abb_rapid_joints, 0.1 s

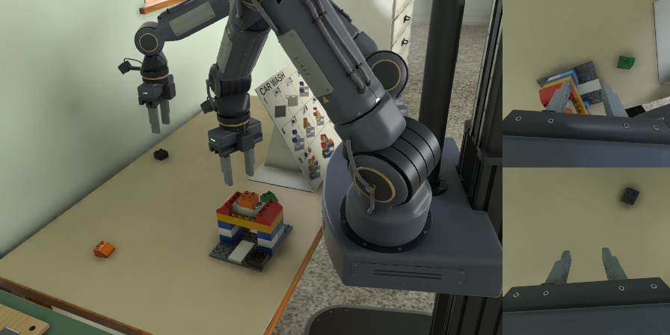R joints -8 48 -3 67 -20 65 20, 609 -176 170, 7 0 -100, -9 -100 0, 48. L joints -32 39 5 111 -28 46 16, 365 -1 127, 0 1 -100, -66 -75 -1, 48. Torso joints 474. Base. Camera 141 846 639, 20 -85 -49, -98 -18 -7
T_ROB_R: MoveAbsJ [-8.1,48.4,-2.7,66.6,-20.4,64.7,19.9], vmax, fine, tool0;
T_ROB_R: g_MoveTo 48.4;
T_ROB_L: MoveAbsJ [-31.6,39.3,4.7,110.7,-27.9,45.8,16.4], vmax, fine, tool0;
T_ROB_L: g_MoveTo 48.4;
Set_torso [474.5];
Set_base [0.0,0.0,0.0];

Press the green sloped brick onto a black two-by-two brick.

T_ROB_R: MoveAbsJ [-3.5,52.1,-4.2,61.4,-21.3,61.4,24.7], vmax, fine, tool0;
T_ROB_L: MoveAbsJ [-38.2,45.6,4.7,109.5,-27.9,42.2,24.0], vmax, fine, tool0;
Set_torso [473.7];
Set_base [0.1,0.1,0.0];
